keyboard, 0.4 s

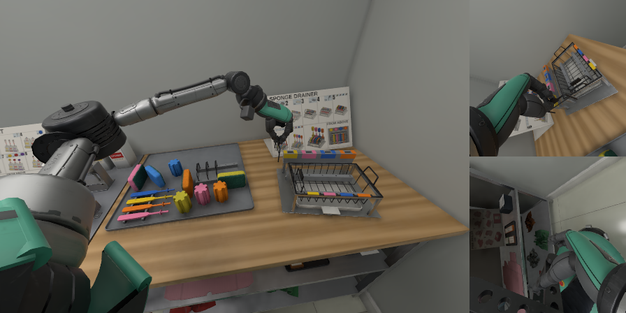R 191 700 -206, -42 9 90, 68 69 25, 96, tips 15 -12 123, 21 106 124, 4 106 125, -13 107 122, -28 104 102. L 120 259 444, 10 97 22, -100 9 3, 0, tips 15 -41 124, 24 -53 126, 7 -55 125, -10 -42 56, -22 -41 51. Base. Head 32 28. Camera 1283, -5 58 81, 100 8 0

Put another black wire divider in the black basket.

L> d93 f7 s42 e4
